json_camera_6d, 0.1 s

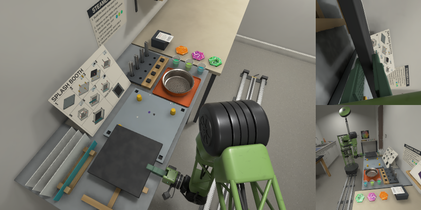R -52 277 814, -92 -35 20, 2 -53 -85, 16. Base. Camera 938, 2 -53 -84
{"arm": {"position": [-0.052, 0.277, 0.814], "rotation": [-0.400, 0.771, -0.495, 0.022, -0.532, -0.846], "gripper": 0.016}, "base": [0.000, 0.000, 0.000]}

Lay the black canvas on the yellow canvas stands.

{"arm": {"position": [-0.035, 0.235, 0.839], "rotation": [-0.405, 0.770, -0.493, 0.029, -0.528, -0.848], "gripper": 0.000}, "base": [0.000, 0.000, -0.001]}
